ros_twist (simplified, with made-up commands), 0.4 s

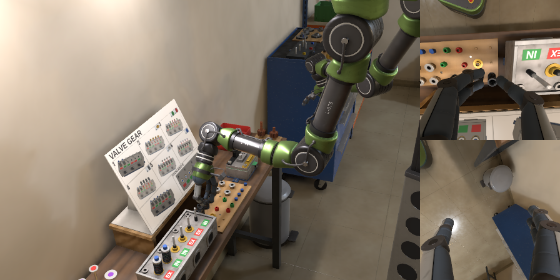R 559 -414 959, 27 -10 -96, 96 -1 27, 126, tips 0 -75 146, 12 74 147, -12 74 147. L 485 395 956, -1 2 -100, -20 98 2, 20, tips 0 19 146, 12 -18 147, -12 -18 147. Base. Camera -413 1164 1867, 64 -58 -50, -70 -71 -8

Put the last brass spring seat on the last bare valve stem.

right_twist: {linear: {x: 0.000, y: 0.000, z: 0.000}, angular: {x: 0.00, y: 0.00, z: 0.00}}
right_gripper: {position: 0.126}
right_thumb: {thumb_x: 0.000, thumb_y: 0.000, thumb_z: 0.000}
right_index: {index_x: 0.000, index_y: 0.000, index_z: 0.000}
right_middle: {middle_x: 0.000, middle_y: 0.000, middle_z: 0.000}
left_twist: {linear: {x: 0.015, y: -0.044, z: -0.105}, angular: {x: 0.02, y: 0.01, z: 0.19}}
left_gripper: {position: 0.020}
left_thumb: {thumb_x: 0.000, thumb_y: 0.000, thumb_z: 0.000}
left_index: {index_x: 0.000, index_y: 0.000, index_z: 0.000}
left_middle: {middle_x: 0.000, middle_y: 0.000, middle_z: 0.000}
cmd_vel: {linear: {x: 0.000, y: 0.000}, angular: {z: 0.000}}
